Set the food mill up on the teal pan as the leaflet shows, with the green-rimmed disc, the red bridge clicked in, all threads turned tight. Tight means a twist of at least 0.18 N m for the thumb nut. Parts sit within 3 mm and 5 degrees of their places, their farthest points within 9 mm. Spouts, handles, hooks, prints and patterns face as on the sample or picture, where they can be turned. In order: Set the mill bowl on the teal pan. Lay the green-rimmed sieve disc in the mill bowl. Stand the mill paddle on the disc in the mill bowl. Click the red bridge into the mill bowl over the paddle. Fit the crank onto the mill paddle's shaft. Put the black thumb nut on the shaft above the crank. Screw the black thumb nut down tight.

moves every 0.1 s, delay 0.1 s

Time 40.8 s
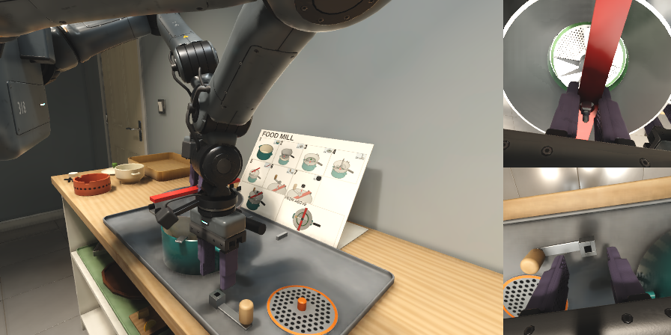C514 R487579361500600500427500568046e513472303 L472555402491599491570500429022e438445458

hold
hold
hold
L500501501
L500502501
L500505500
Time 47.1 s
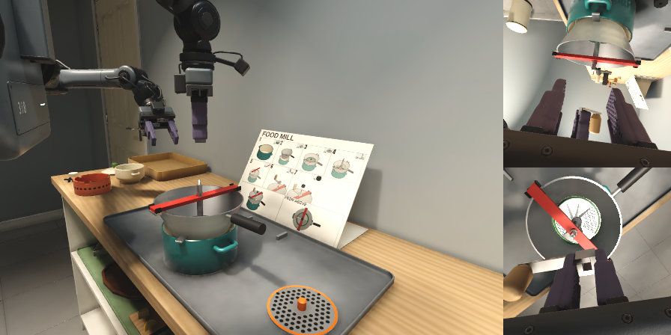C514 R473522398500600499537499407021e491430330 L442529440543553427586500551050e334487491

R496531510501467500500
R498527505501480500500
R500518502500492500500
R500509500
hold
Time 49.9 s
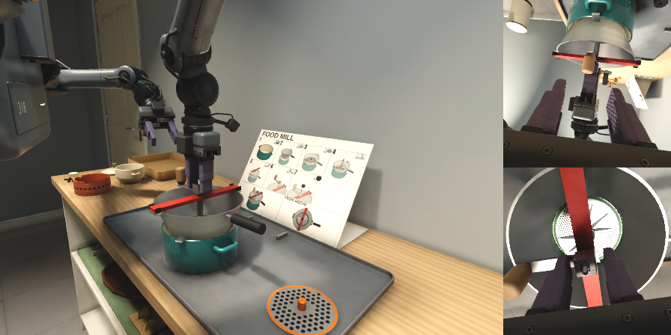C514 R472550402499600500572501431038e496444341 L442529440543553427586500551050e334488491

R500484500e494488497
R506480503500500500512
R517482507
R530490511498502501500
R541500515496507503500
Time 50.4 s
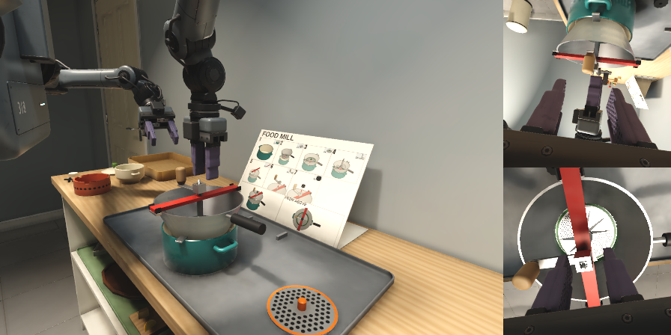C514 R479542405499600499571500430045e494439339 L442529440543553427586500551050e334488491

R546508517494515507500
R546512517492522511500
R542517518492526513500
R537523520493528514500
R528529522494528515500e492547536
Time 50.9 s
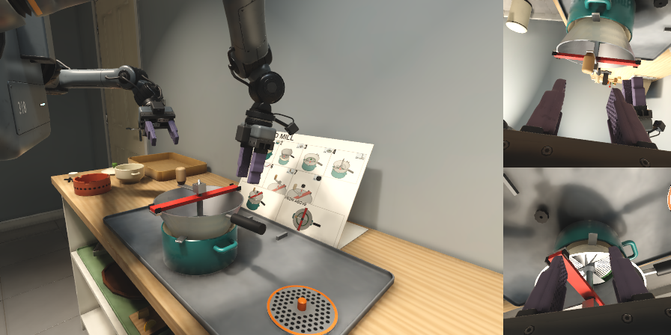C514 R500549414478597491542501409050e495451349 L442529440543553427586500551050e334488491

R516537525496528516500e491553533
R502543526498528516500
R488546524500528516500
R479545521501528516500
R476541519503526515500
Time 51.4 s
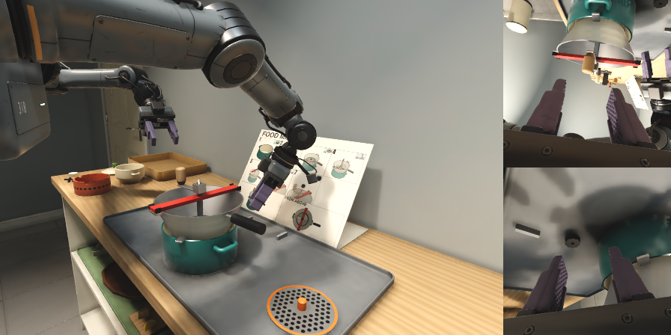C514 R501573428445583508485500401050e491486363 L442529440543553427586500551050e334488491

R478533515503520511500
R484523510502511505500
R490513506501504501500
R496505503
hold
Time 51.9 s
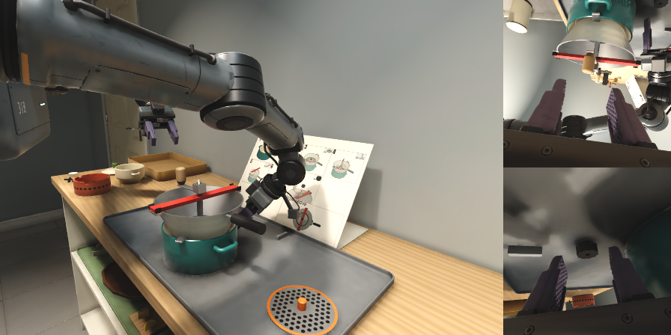C514 R493584432440577522466500406050e493498358 L442529440543553427586500551050e334488491

hold
R500500500
R498502501
R494507502
R491511503500501500500
R490511503
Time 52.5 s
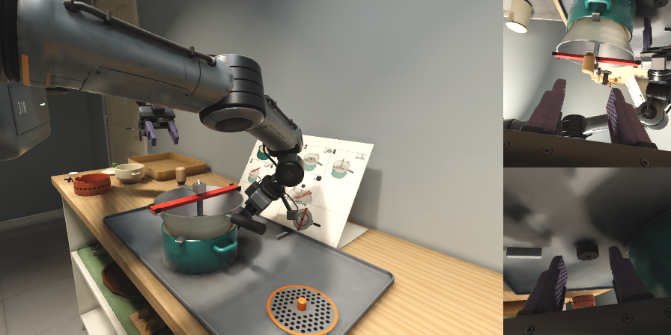C514 R491586433440577522466500406050e493500358 L442529440543553427586500551050e334488491

R493509503500500500460
R495507503500500500460
R497504502500500500460
hold
R499500500500500500460
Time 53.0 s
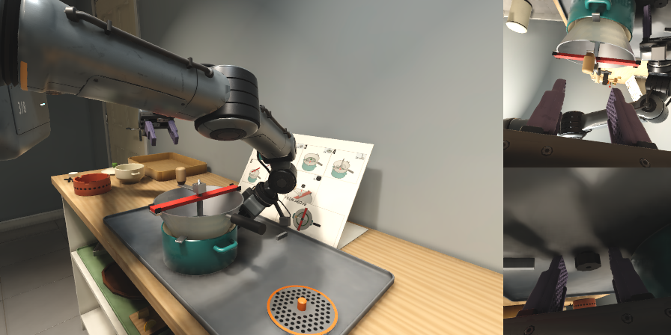C514 R488590434440577522466500406036e491502359 L442529440543553427586500551050e334488491

R500500500500500500471
hold
R500500500
hold
hold
R504492499 L505503493
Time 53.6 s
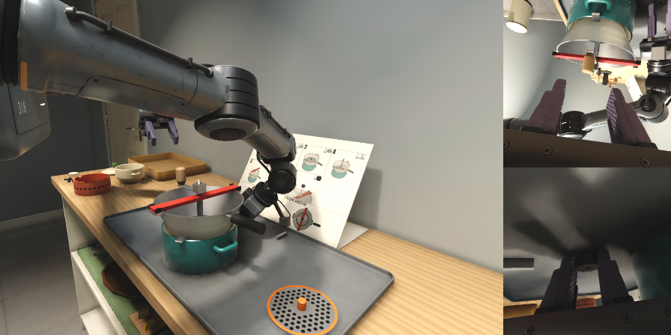C514 R488590434440577522466500406027e491502359 L442529440543553427586500551050e334488491

R508482497 L511507485
R515470495 L517513476
R518461494500498500500 L521517470
R518457493500493501500 L521519468
R517457493500487501500 L518518471
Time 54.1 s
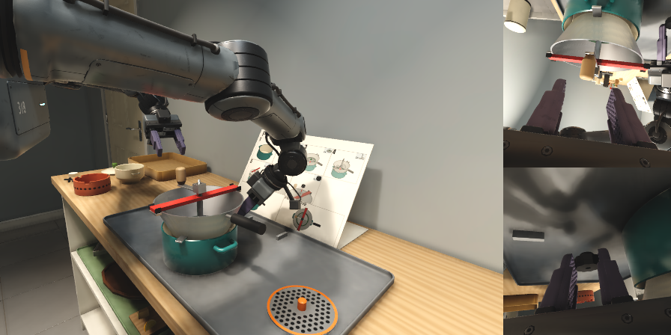C514 R496573431439577519470500405027e495491358 L452537427543553427586500551050e349481497

R514456494500484500500 L512514479
R511455494500483500500 L508510487
R504457492500482500500 L504505493
R496459489500482500500
R484464484500483501500
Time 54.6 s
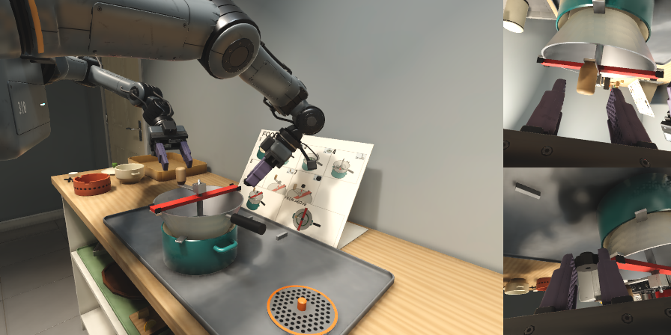C514 R500551428436577501499500400027e489477365 L456541420543553427586500551050e359479500

R476469478500483501500
R471475474500482500500
R468479472499482500500
R466482472499482500500
R467484472500483500500
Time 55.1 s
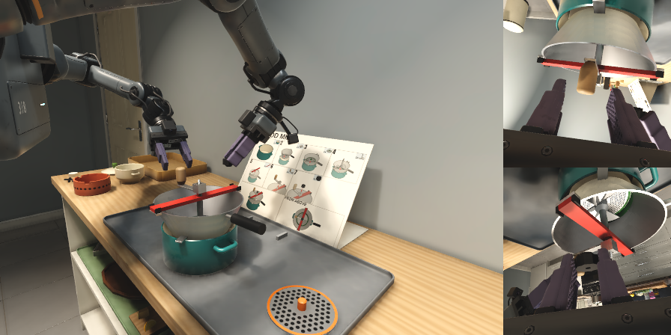C514 R484535413440577478535500406027e486451360 L455541420543553427586500551050e358480500

R469487473500484501500
R472490475500487501500
R480498484500492500500
R490504492
R496505498
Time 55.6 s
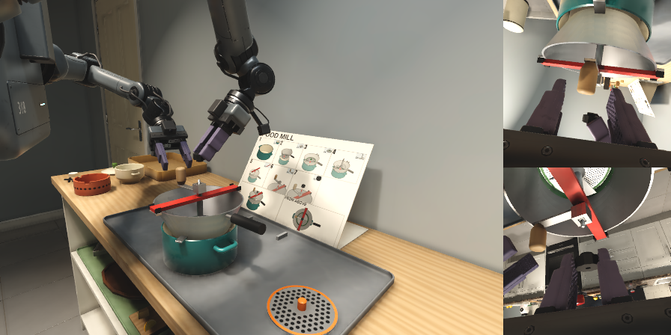C514 R472532403445577467552500415027e486442354 L455541420543553427586500551050e358479500

hold
R500500500
hold
R500501500 L500501499
R501509501 L503504495
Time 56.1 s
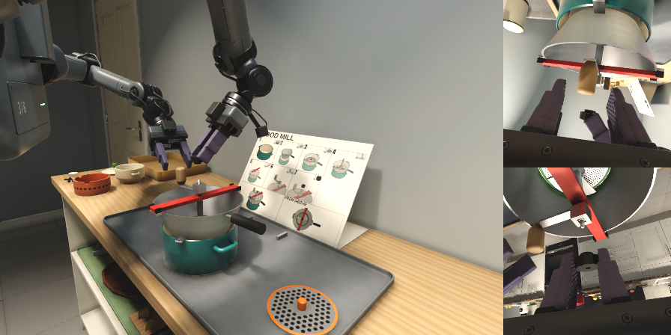C514 R472533402445577467552500415027e487442354 L456541420543553427586500551050e359479500

R502517501499500500500 L507508490
R501520501 L509510487e520505503
R500519501500500499500 L508510487500500500477e518508503
R500514500 L506508489
R500508500 L504505493
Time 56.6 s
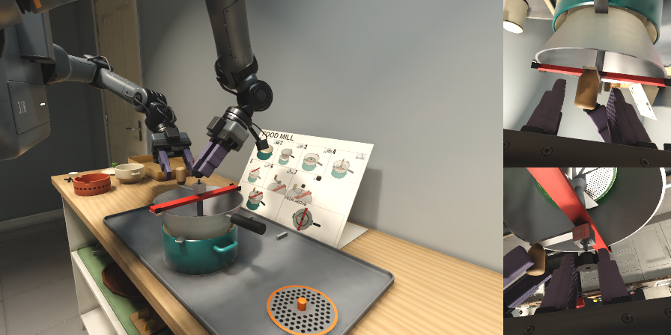C514 R472542402446577466552499415027e488448356 L459546413543553427586500551048e368481501

R500505500 L502502497
R500505500
hold
hold
hold
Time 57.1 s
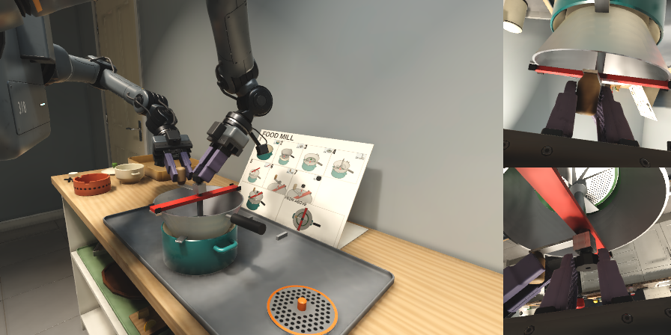C514 R472544403446577466552499415027e488449357 L460547413543553427586500551027e369482501

R500501500500500500513
hold
hold
hold
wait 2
R500500500502498496500
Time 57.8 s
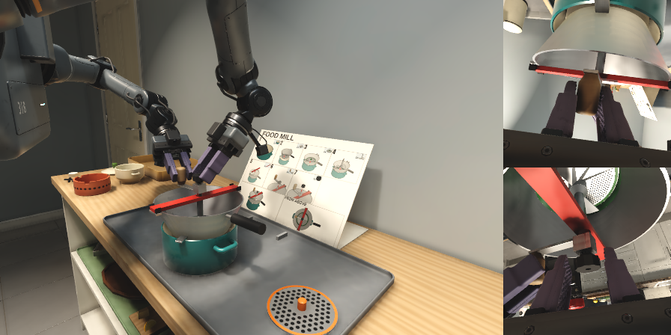C514 R472544403446577466552499415040e488450357 L460547413543553427586500551027e369482501

R499501500506495490500
R499502499510491486500
R500502499511486486500
R500502500512482486500
R499502501513478487500
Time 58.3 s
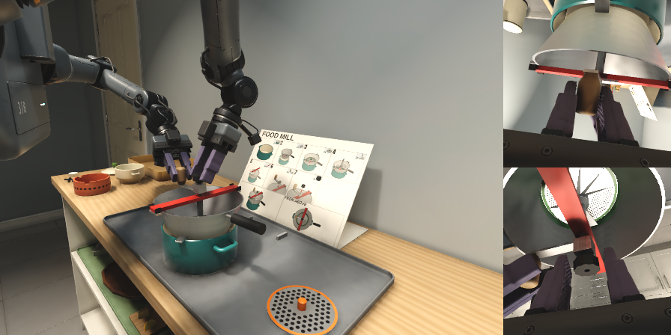C514 R472545402468590471566500425040e486441352 L460547413543553427586500551027e369482501

R499501500514475489500e487476493
R500500500515472490500
R500500499516468492500
R500500500517463494500
R500500500514456497500
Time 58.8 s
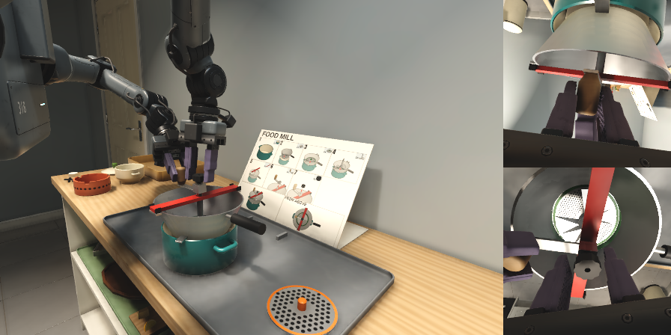C514 R472545402497600491596500471040e482429345 L460547413543553427586500551027e369482501

R500500500507448499500e490486495
R500500500501444500500
R500500500500443500500
R500500500500442500500e492495502
R500500500499442500500
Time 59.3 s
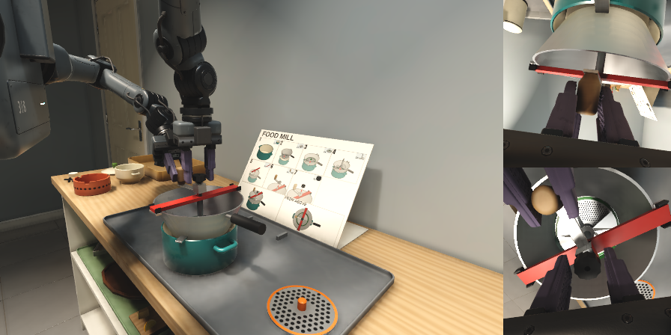C514 R472545402501600501575499566040e476423345 L460547413543553427586500551027e369481501

R500500500499442500500e499500501
R500500500500442500500e503502498
R500500500500442500500e501501499
R501500500500442500500
R500500500500454500460
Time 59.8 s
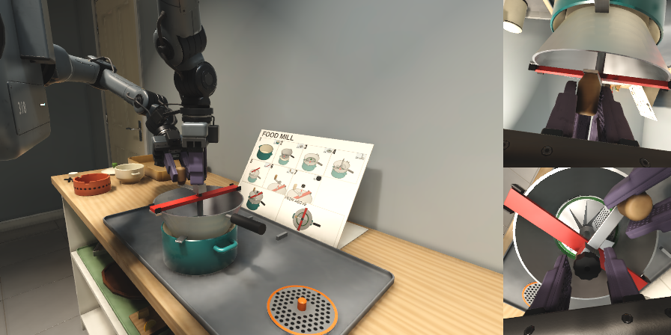C514 R472546402501600500486500599040e475423345 L460547413543553427586500551027e369482501

R500500500500474500500
R500500500499490500500
hold
R500500500500500500500
hold
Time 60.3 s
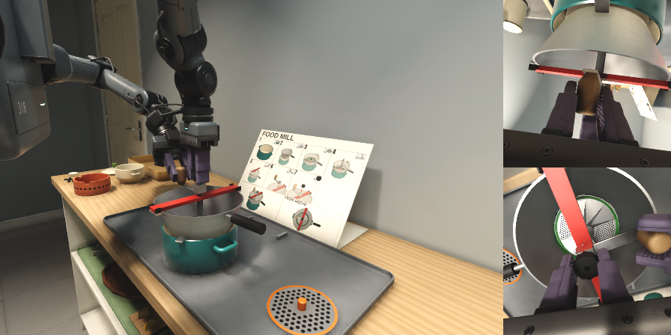C514 R472546402500600500443501582027e472421346 L460547413543553427586500551027e369482501

hold
hold
hold
R500500500500523500500
R500500500500547500500
R500500500500554500500
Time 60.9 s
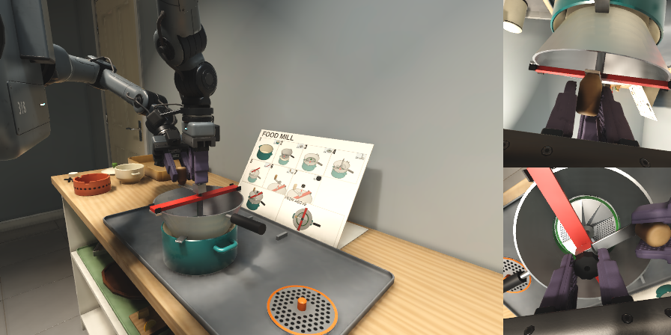C514 R472546402500600500475501597027e476423345 L460547413543553427586500551027e369482501

R500500500500555500500e515509495
R500500500500555500500
R500500500501555501500
R500500500501555500500e514511495
R499500501500555500500
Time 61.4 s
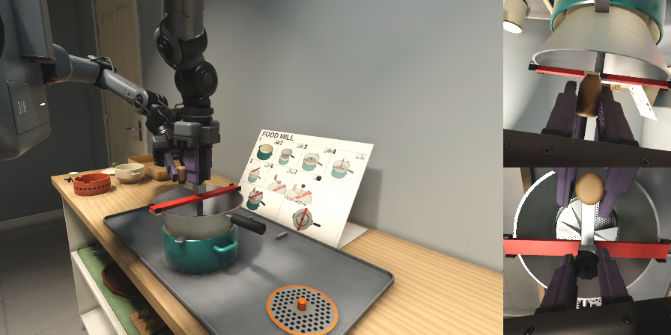C514 R472546402500600500563500578027e483428343 L460547413543553427586500551027e369481501

R499500501500555501500
R500500500500555501500e512511496
R500500500501555501500
R500500501500555500500
R500500501500555500500
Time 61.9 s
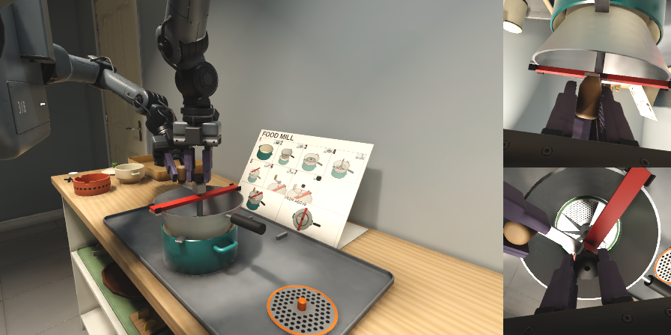C514 R472546402500600500599500484027e490434341 L460547413543553427586500551027e369481501

R500500501500554500500e510512497
R500500501501555500500
R500500501501555500500
R500500501501555501500e508511497
R500500501501555501500
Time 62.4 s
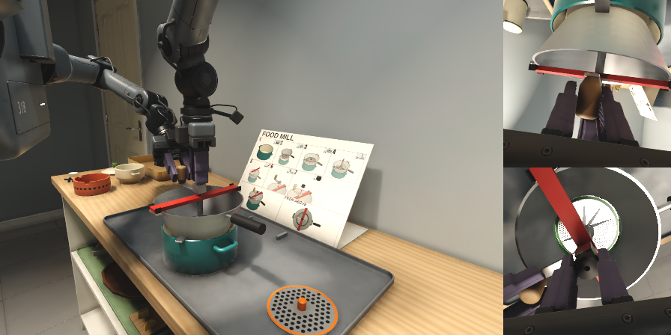C514 R472546402500600500526500403027e496443340 L460547413543553427586500551027e369481501

R500500501500555500500
R500500501500555500500
R500500500501555500500e506511498
R500500500501555500500
R500500500500555500500
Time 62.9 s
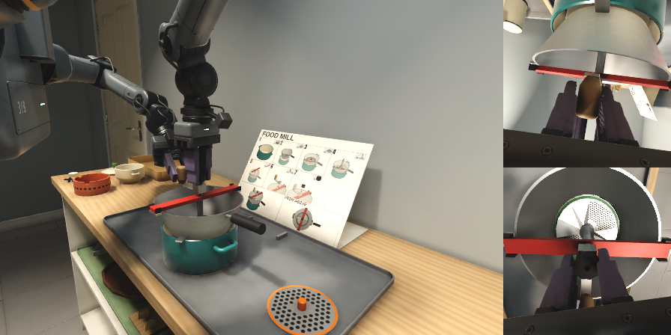C514 R472546402500600500429500430027e500450339 L460547413543553427586500551027e369482501

R500500501500555500500e500501501
R500500500500555500500e498495500
R501500500501555500500
R501500500500555500500e502504499
R500500500500551500513e499497500
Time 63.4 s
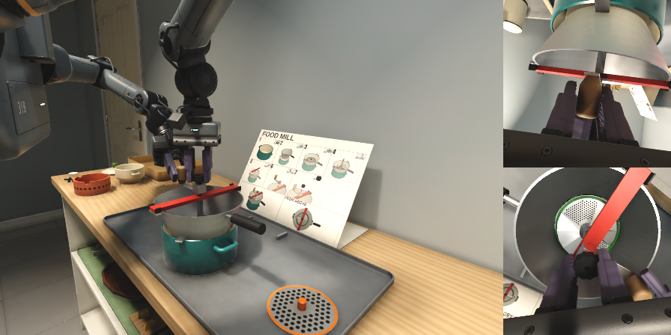C514 R472546402500600500401500516027e500451339 L460547413543553427586500551027e369481501

R500500500500531500500
R500500500500506500500
R500500500500477500500
R500500500500454500500e495488500
R500500500500445500500
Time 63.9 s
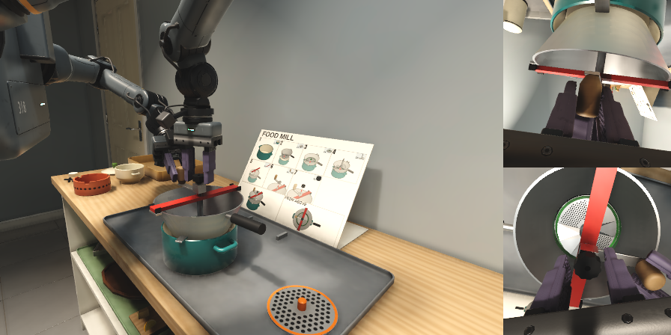C514 R472546402500600500402500518040e499449339 L460547413543553427586500551027e369481501

R500500500500443500500
R499500500500443500500e492486501
R500499500500442500500
R500499500500442500500
R500500500500443500500e491486502
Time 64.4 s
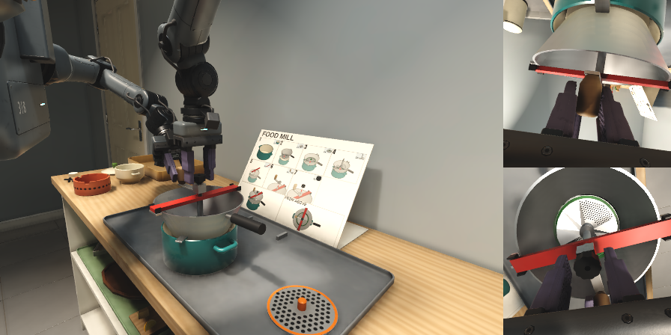C514 R472546402500600500439500421040e495442340 L460547413543553427586500551027e369482501

R500500500500443500500
R500500500500443500500
R500500500501442500500e489486502
R500500500501442500500
R500500500500443499500
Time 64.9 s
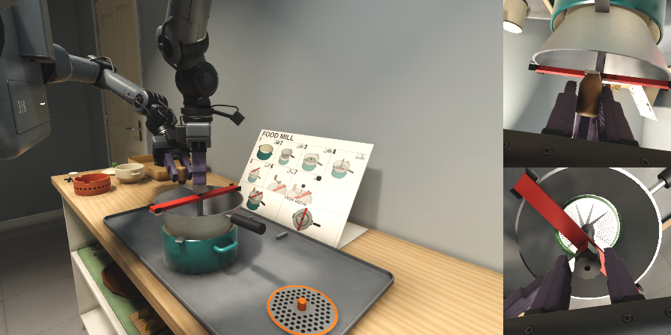C514 R472546402500600500542500409040e489434341 L460547413543553427586500551027e369481501

R500500500500443500500e486487504
R500500500500442500500
R500500500500442500500
R500500500500443500500e486488504
R500500500500443500500
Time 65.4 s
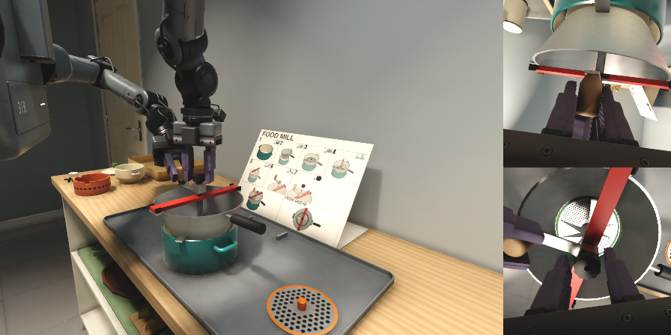C514 R472546402500600500599500485040e484429343 L460547413543553427586500551027e369481501

R500499500500442500500
R500500500500442500500e483489505
R500500500501443500500e491494502
R500500500501443500500e496497500
R500500500500443500500e501500500
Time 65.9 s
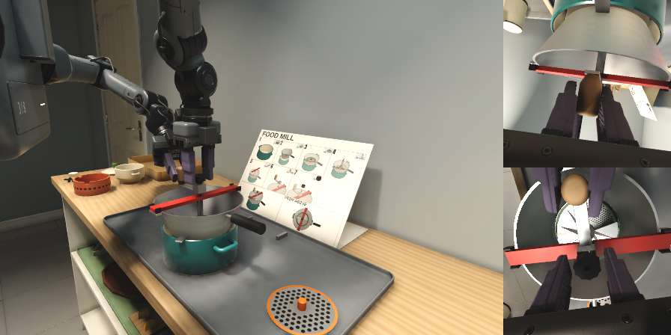C514 R472546402500600501550499587040e476423345 L460547413543553427586500551027e369482501

R500500500500442500500
R500499500500442500500e499499500
R500500500500446499460
R500500500500464500500
R500500500500484500500
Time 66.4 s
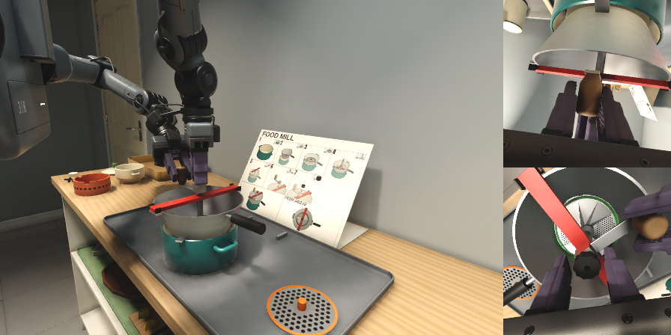C514 R472546402500600500457500590040e474422346 L460547413543553427586500551027e369481501

R500500500500495500500
hold
hold
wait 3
R500500500500524500500
R500500500500549500500
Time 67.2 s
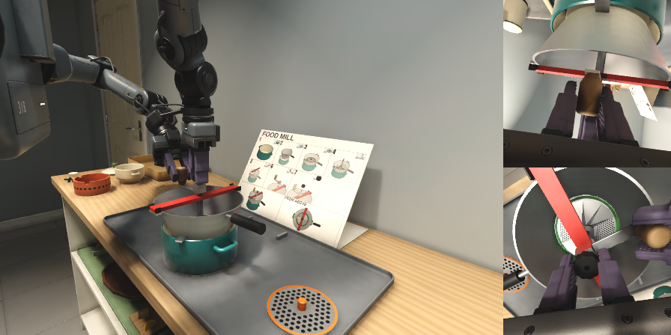C514 R472546402500600500457500590028e475422346 L460547413543553427586500551027e369481501

R500500500500558500500
R500500500500558500500
R500500500500558500500
R500500500500558500500e514511495
R500500500500558501500
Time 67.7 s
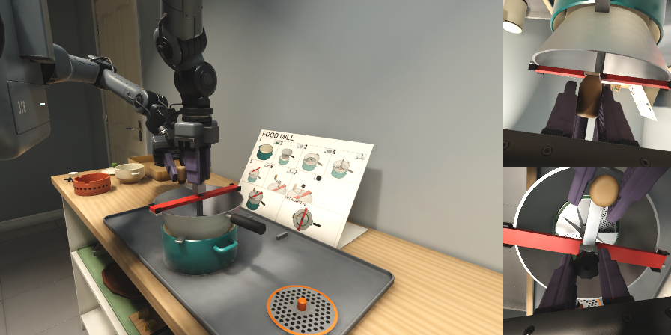C514 R472546402501600500551500586028e482428343 L460547413543553427586500551027e369481501

R500500500500558500500
R500500500500558500500e512512497
R500500500500558500500
R500500500500558500500
R500500500500559500500e511513497
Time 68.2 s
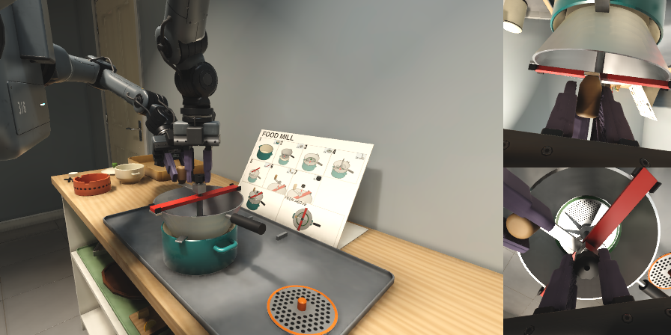C514 R472546402500600500598499482028e491436341 L460547413543553427586500551027e369482501

R500500501500558500500
R500500501500558500500
R500500500501558500500e510513497
R500500500501558500500
R500500500500558500500e508512498
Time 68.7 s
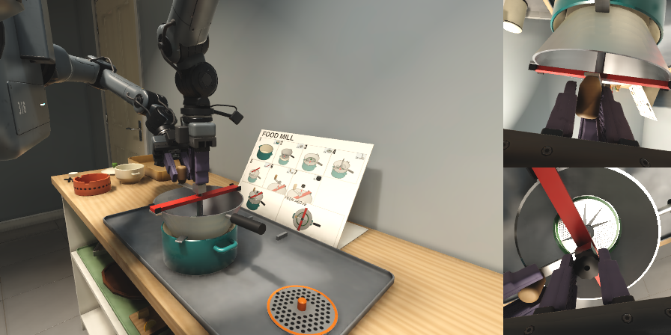C514 R472546402500600500538500408028e495442340 L460547413543553427586500551027e369481501

R500500500500558501500
R500500500500559501500e507513498
R500500500500559500500
R500501501500558500500
R500501501500558500500e501502500
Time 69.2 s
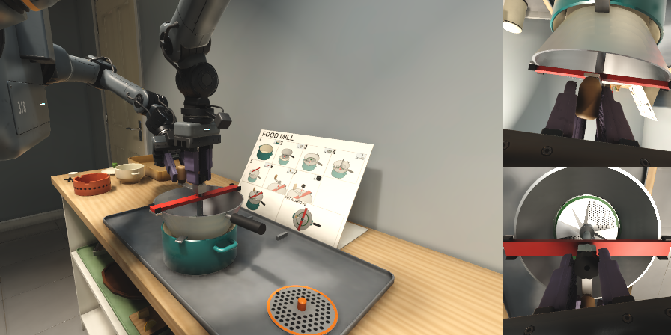C514 R472546402500600500426500432028e500451339 L460547413543553427586500551027e369482501

R500500500500558500500e499497500
R500500500500558500500
R500500500500558500500e501502500
R500501500500554500512e498496500
R500501500500534500500
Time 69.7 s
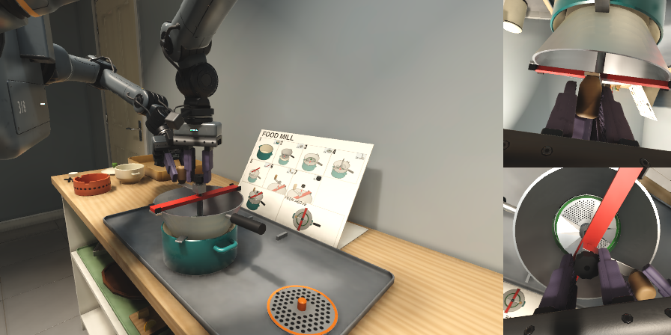C514 R472546402500600500403500525028e501452339 L460547413543553427586500551027e369481501

R500500500500507500500
R500500500500477500500
R500500500500454500500e495489501
R500500500500445500500
R500500500500443500500
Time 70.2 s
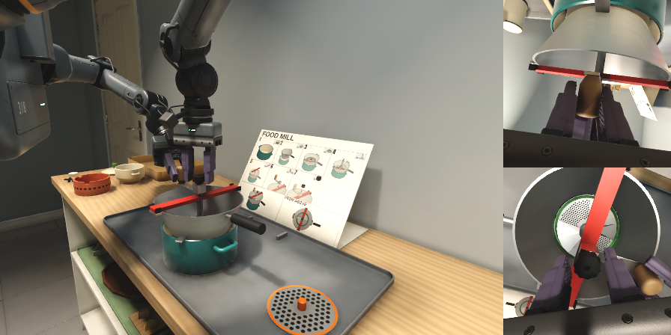C514 R472546402500600500402500519040e499449339 L460547413543553427586500551027e369481501

R500500500500442500500e492486501
R500500500500442500500
R500500500500442500500
R500500500500442500500e491485501
R500500499500442500500
